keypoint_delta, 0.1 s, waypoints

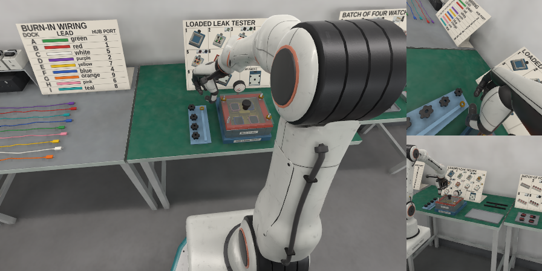R 6 591 631, 0 100 -1, -58 1 81, 10, tips 25 44 155, 25 89 156, 9 62 105, -14 57 94, -30 55 84. Base. Head -6 54. Camera 673, 0 81 59, 100 0 0

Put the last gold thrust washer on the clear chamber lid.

R494520500495500505500499498t500500500i500500501m500499499r500500499l500500500 B500500500 E500500
